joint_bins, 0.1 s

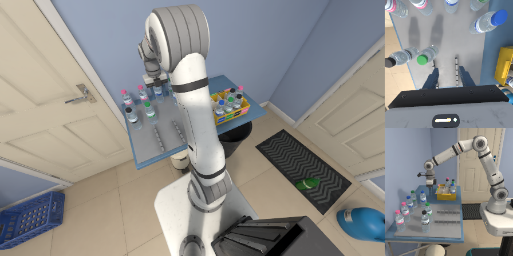R joints 2 22 97 0 61 1, 589 -24 230, 1 -1 -100, -6 -100 1, 50. Torso joints 529. Base. Camera -12 113 692, 52 -30 -80, -50 -86 0

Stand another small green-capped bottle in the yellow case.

121 131 122 129 131 135 117 128 128 128 128
